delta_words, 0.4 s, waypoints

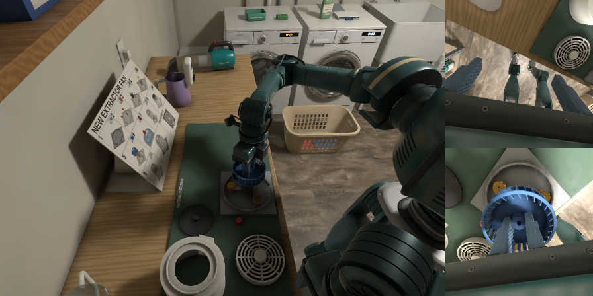R 68 587 508, -1 100 -1, 58 1 81, 20. L 138 448 91, 0 100 0, -25 0 97, 110. Base. Camera 709, -1 70 71, 100 2 0

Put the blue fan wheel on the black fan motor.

R down 3 tipaway 0 close 9 L right 0 B500500500
